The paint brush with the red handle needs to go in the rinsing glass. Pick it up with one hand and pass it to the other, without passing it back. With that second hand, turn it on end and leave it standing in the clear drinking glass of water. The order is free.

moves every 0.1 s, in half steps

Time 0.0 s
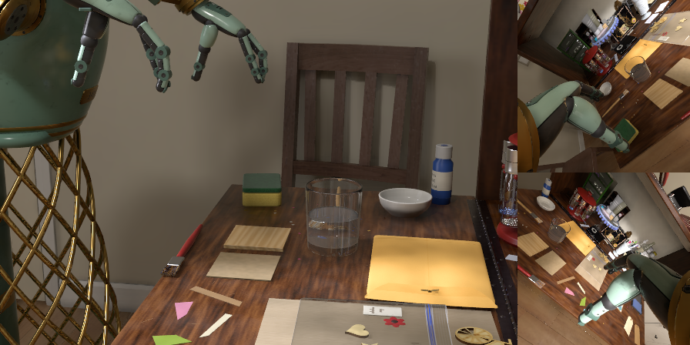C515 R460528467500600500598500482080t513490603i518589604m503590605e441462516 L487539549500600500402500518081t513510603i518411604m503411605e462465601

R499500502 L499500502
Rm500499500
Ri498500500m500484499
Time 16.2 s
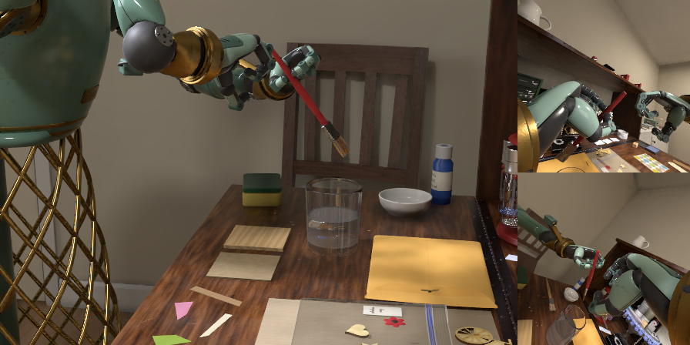C515 R498537497540576551558436550017t513519590i514560591m505537562e449477489 L511535512485516403419555522000t515472590i516455592m506463553e470547607

L521492486498488533500
L521494486498486532500
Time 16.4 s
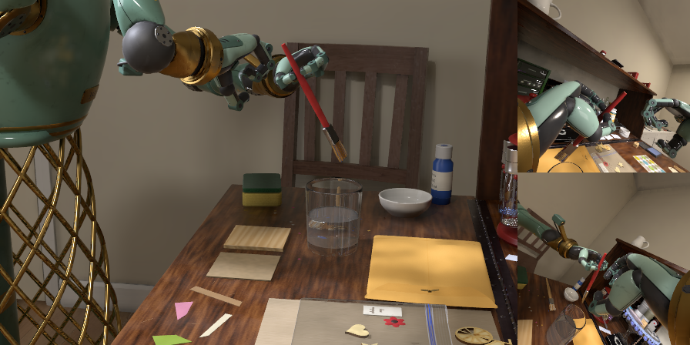C515 R498537497540576551558436550017t513519590i514560591m505537562e449477489 L514534510487514402412544518000t515472590i516455592m506463553e471546605

L523494484498486532500
L523494484498486532500
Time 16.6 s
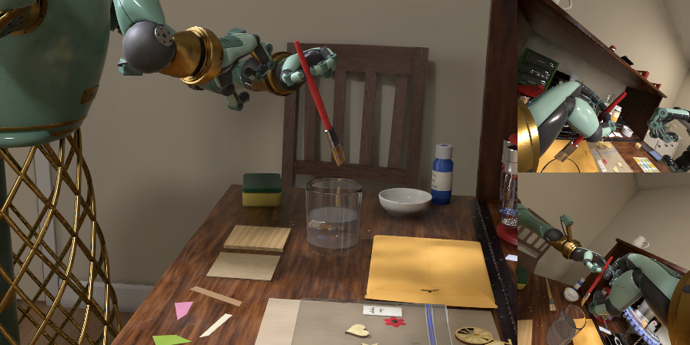C515 R498537497540576551558436550017t513519590i514560591m505537562e449477489 L516534509490512401407535514000t515472590i516455592m506463553e472545602

L521494484498488532500
L521496486498488533500
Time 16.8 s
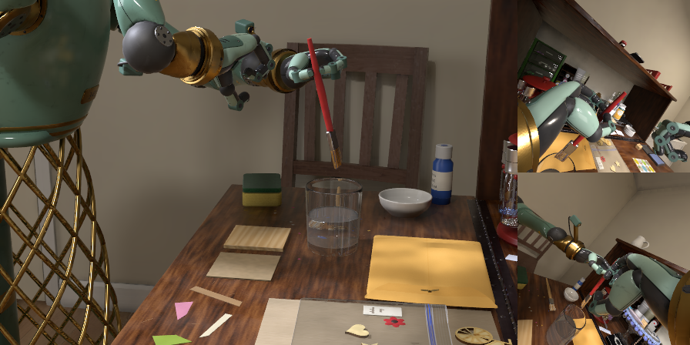C515 R498537497540576551558436550017t513519590i514560591m505537562e449477489 L520533506494510401402520508000t515472590i516455592m506463553e473543600

L521498486498486533500
L516498490499488527500
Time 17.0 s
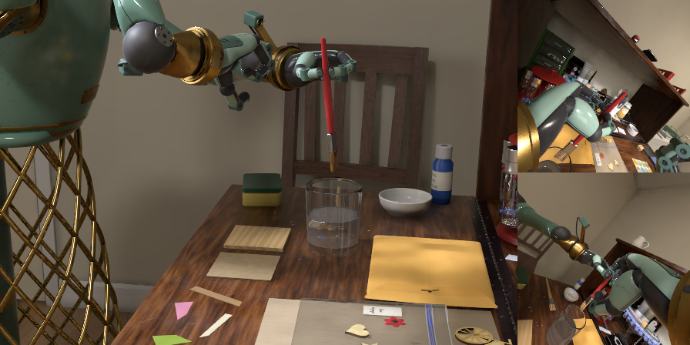C515 R498537497540576551558436550017t513519590i514560591m505537562e449477489 L522533504498509400400508503000t515472590i516455592m506463553e474541597

L505498495499494513500
hold
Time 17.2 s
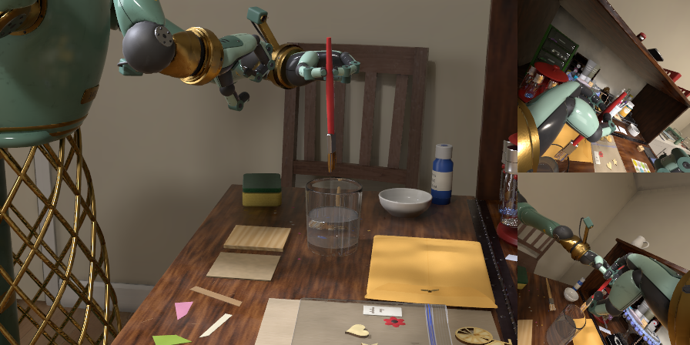C515 R498537497540576551558436550017t513519590i514560591m505537562e449477489 L523533504499509400400505501000t515472590i516455592m506463553e474540595

hold
L497498505
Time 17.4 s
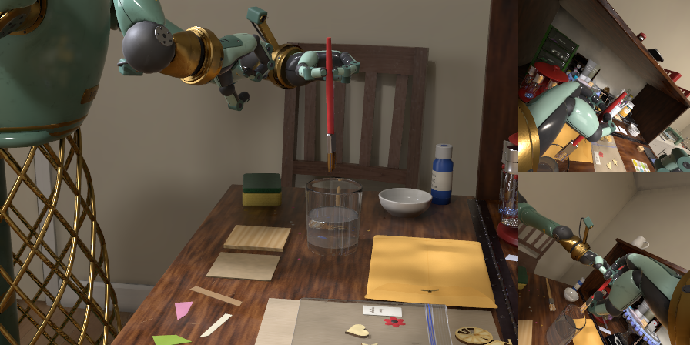C515 R498537497540576551558436550017t513519590i514560591m505537562e449477489 L523533504499509400400505501000t515472590i516455592m506463553e474541595

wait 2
R499498504
hold
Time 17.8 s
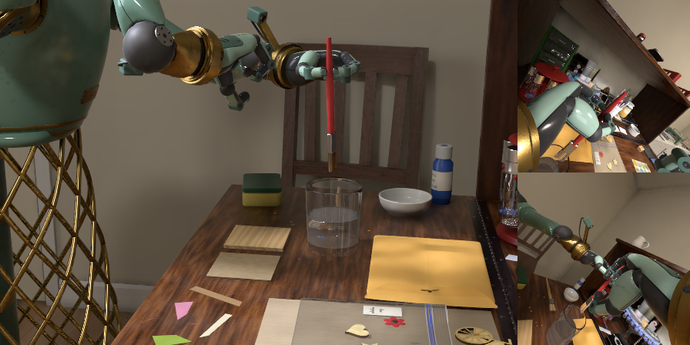C515 R498536498540576551558436550017t513519590i514560591m505537562e449477489 L523533504499509400400505501000t515472590i516455592m506463553e474541595

R499500504
hold
hold
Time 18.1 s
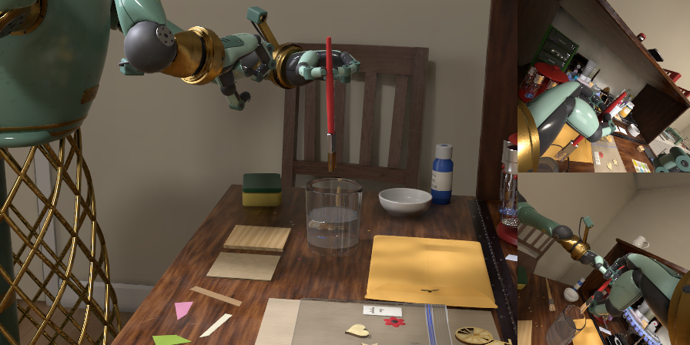C515 R499537498540576551558436550017t513519590i514560591m505537562e449477489 L523533504499509400400505501000t515472590i516455592m506463553e474541595

L493520498505500497500
L489542490512500491500
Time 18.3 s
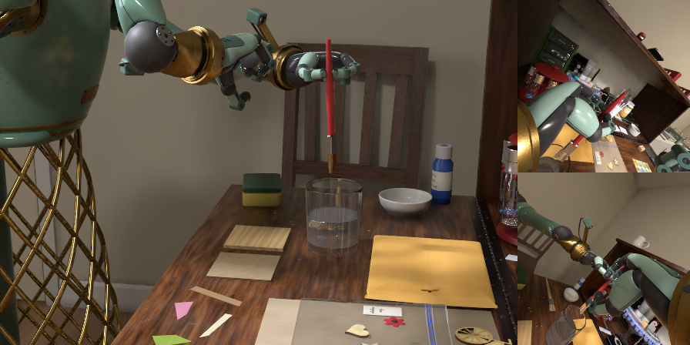C515 R499537498540576551558436550017t513519590i514560591m505537562e449477489 L523535503499510401400506501000t515472590i516455592m506463553e473541595

L486552487517500487500
L484554483521500484500
